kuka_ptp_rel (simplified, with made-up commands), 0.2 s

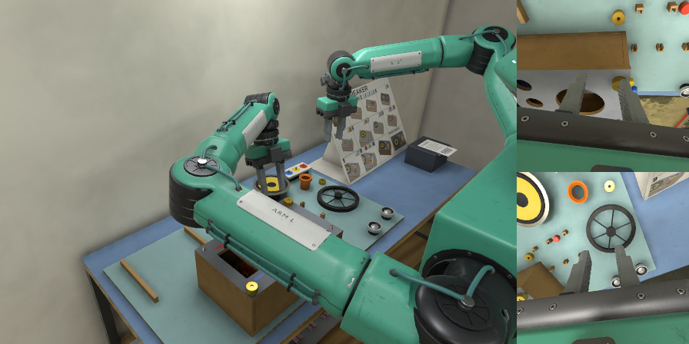R joints 126 42 -123 96 -64 81 62, 605 -260 222, 0 0 -100, -30 -95 0, 31. L joints 98 13 -93 76 113 -103 -129, 585 16 171, -31 8 -95, -24 -97 0, 42. Torso joints 546. Base. Camera 15 618 716, 62 -59 -51, -69 -72 0

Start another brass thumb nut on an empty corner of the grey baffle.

R: PTP_REL {A1 0.06, A2 -0.01, A3 0.02, A4 0.09, A5 0.00, A6 0.01, A7 0.10}
L: PTP_REL {A1 -2.43, A2 -3.13, A3 -0.41, A4 -5.22, A5 -0.89, A6 0.68, A7 0.44}
